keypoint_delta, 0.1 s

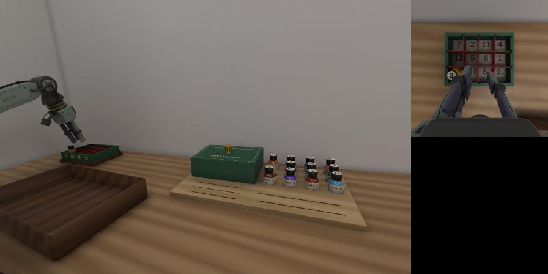R -583 174 876, 14 93 35, 92 1 -39, 33. Base. Camera 293, -1 23 97, 100 6 0

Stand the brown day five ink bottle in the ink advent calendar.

R555500479500503496500502496 B500500500
